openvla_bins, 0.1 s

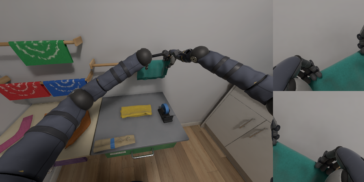R 201 -189 618, -29 37 88, -13 -93 35, 47, tips 15 16 125, 21 77 125, 4 79 126, -12 78 121, -27 80 109. L 61 -177 603, 15 33 93, 12 93 -35, 46, tips 15 -16 125, 21 -77 125, 4 -78 126, -13 -78 121, -28 -79 110. Base. Head 0 39. Camera 1408, 0 -78 -63

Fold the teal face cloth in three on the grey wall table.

128 126 129 128 128 128 127 128 128 128 128 128 128 128 128 128 128 128 128 128 128 128 128 126 128 128 128 128 124 128 128 128 128 128 128 128 128 128 128 128 128 128 128 128 128 128 128 128 128
